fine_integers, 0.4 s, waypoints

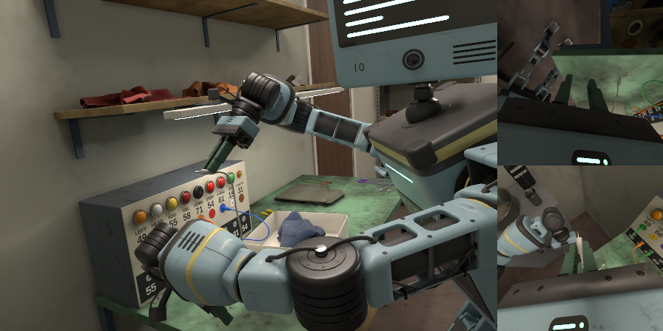R 566 41 411, 57 41 -71, 58 -81 0, 11. L 566 142 122, -36 -32 -88, 67 -74 -1, 30. Base. Camera 419 783 560, 9 -98 -20, -99 -7 -10
56627,4112,41089,-25735,-8273,-10633,1057,56618,14186,12155,26946,10449,-6967,2958,0,0,0

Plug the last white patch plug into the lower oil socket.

56665,4165,42998,-25759,-8236,-10641,22,55072,11468,11035,21637,13381,-9581,2958,-3,2,0
